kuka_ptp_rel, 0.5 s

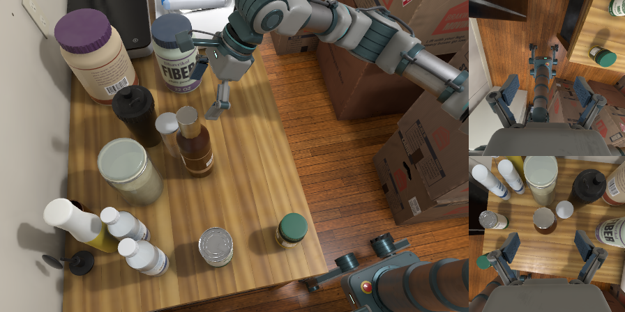R joints 71 74 -38 87 77 -89 7, 533 -553 1225, 55 0 -84, -1 -100 -1, 96. L joints 113 10 -90 84 -68 96 -105, 451 -39 1223, 0 0 -100, 0 -100 0, 96. Torso joints 435. Base. Camera 604 -164 1750, -15 -41 -90, -93 36 -1

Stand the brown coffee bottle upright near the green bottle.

R: PTP_REL {A1 -2.12, A2 -1.21, A3 -0.79, A4 -0.90, A5 -1.37, A6 2.85, A7 0.55}
L: PTP_REL {A1 -0.02, A2 -0.03, A3 -0.02, A4 -0.09, A5 -0.01, A6 0.01, A7 -0.06}
